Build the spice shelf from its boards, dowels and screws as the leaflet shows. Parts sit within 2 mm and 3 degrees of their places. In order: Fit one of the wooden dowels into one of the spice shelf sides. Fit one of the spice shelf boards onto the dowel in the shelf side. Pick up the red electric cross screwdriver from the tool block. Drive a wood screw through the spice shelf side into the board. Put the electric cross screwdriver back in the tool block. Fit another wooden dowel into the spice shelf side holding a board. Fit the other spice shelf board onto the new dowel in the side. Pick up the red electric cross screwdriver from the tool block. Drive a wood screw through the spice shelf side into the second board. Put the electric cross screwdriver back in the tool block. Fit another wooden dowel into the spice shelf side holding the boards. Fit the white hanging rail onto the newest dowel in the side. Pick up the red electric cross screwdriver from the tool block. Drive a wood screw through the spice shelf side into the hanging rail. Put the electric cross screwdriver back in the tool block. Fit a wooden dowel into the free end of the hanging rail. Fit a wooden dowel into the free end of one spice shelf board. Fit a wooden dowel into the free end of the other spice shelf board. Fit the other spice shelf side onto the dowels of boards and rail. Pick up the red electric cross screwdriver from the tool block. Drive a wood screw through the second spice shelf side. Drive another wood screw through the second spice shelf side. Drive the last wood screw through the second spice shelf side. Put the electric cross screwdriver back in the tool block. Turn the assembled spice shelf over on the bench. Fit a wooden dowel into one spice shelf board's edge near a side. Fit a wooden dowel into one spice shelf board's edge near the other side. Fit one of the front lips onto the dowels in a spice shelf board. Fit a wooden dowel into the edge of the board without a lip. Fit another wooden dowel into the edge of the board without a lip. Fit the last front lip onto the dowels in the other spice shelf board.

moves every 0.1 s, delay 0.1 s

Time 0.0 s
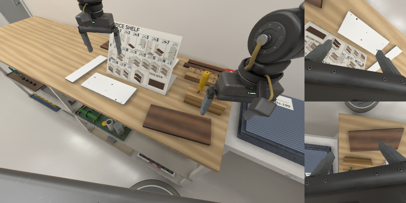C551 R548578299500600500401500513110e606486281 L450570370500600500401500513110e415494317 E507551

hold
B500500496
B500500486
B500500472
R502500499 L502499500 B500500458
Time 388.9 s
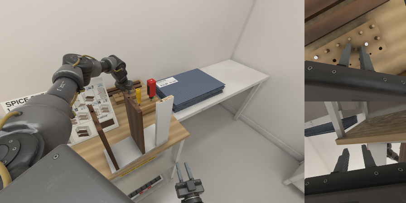C542 R534665317484501599401500484032e584645204 L452648438507594534598500482023e426560361 E532542

hold
hold
hold
hold
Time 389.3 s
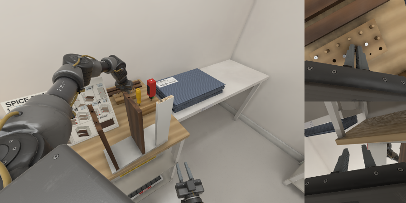C542 R534665317484501599401500484032e584645204 L452648438507594534598500482006e426560361 E532542

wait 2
L500496500
L500492500
L500485499
L501479498
L503467496499505501500
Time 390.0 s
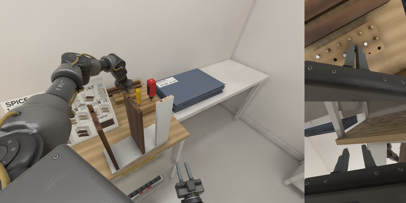C542 R534665317484501599401500484032e584645204 L452644438506594534598500482006e424557360 E532542

L505458492497510503500
L508451484496517504500
L513451476495522505500
L517451468495526505500
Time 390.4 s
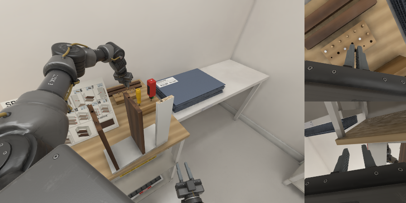C542 R534665317484501599401500484032e584645204 L454630435508595531595502469006e422548360 E532542

L520454462495527504500
L522458458495527503500e490469491
L523462456495528503500
L525465453495528503500
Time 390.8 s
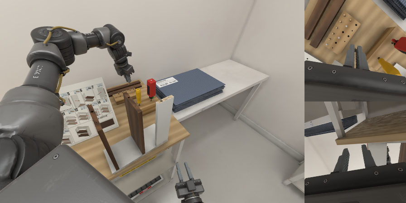C542 R534665317484501599401500484032e584645204 L461611421512597522578504437006e418536357 E532542

L527466450495529502500e498471491
L529468448495530501500e499470490
L529469447496530500500e501469489
L528473447496529499500e501474490
